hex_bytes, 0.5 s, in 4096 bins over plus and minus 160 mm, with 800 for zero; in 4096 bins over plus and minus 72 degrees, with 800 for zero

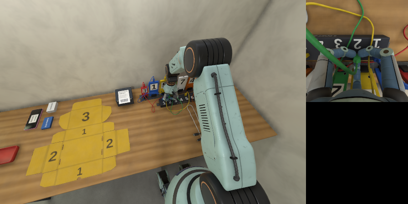R 119 693 520, 3 99 -10, -96 5 28, 8, tips 0 -12 131, 11 5 131, -10 6 131. Base. Camera 1509, 0 82 58, 100 0 0

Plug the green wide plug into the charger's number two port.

7EF7FE81F7CE7BB801FFB8008227F27E37F37EC80F8007F0800800800
